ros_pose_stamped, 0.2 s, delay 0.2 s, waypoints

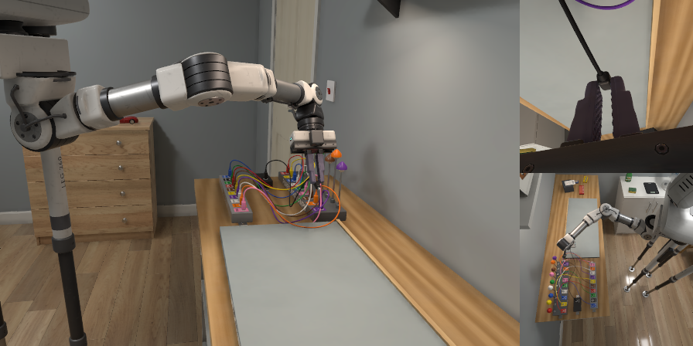R 805 228 159, 19 -49 -85, 94 35 1, 11. Base. Camera 837 -734 442, -17 95 -28, 98 19 3
pose: {position: {x: 0.8050, y: 0.2281, z: 0.1586}, orientation: {x: 0.548, y: 0.790, z: -0.153, w: 0.227}}
gripper: {position: 0.0108}
base: {forward: 0.0000, left: 0.0000, turn_left: 0.000}

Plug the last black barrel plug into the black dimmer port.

pose: {position: {x: 0.7178, y: 0.3189, z: 0.1619}, orientation: {x: 0.730, y: 0.677, z: -0.067, w: 0.067}}
gripper: {position: 0.0000}
base: {forward: -0.0002, left: 0.0003, turn_left: 0.000}
